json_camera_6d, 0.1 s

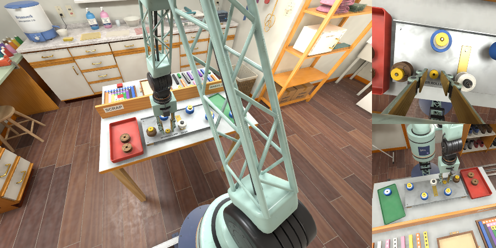R -113 30 870, 0 65 76, 94 -25 22, 47. Camera 707, 0 -65 -76
{"arm": {"position": [-0.113, 0.030, 0.870], "rotation": [-0.332, -0.717, 0.613, 0.943, -0.253, 0.215], "gripper": 0.047}}

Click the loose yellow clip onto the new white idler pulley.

{"arm": {"position": [-0.113, 0.031, 0.871], "rotation": [-0.332, -0.717, 0.613, 0.943, -0.253, 0.215], "gripper": 0.019}}
